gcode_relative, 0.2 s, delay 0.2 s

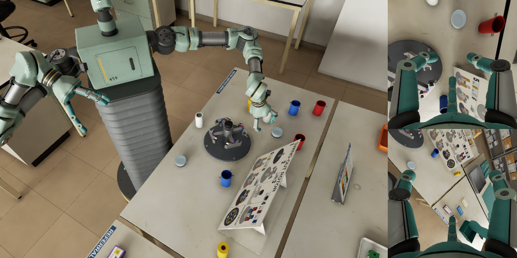R 384 -102 522, 48 61 -63, 87 -39 29, 142, tips 0 -82 147, 71 41 147, -71 41 147. L 386 567 182, 3 27 -96, 39 88 26, 64, tips 0 40 147, 35 -20 147, -35 -20 147. Base. Camera 1075 33 1159, -61 17 -78, 32 95 -4

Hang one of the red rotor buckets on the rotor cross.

T2 G91 G1 X23.5 Y49.3 Z-0.6 A5.6 B-3.1 C3.7 S64.6
